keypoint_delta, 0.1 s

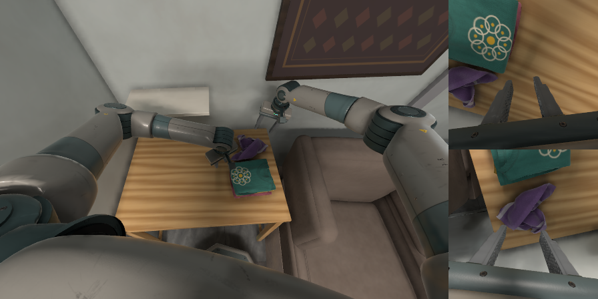R 201 652 595, -16 97 17, -96 -19 21, 67. L -18 709 427, -5 97 23, -83 8 -55, 42. Base. Head 14 54. Camera 868, 0 81 58, 100 0 0

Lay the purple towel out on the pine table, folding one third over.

R522497491474504486492492505 L517511538506502479498504491 B500500500 E501500
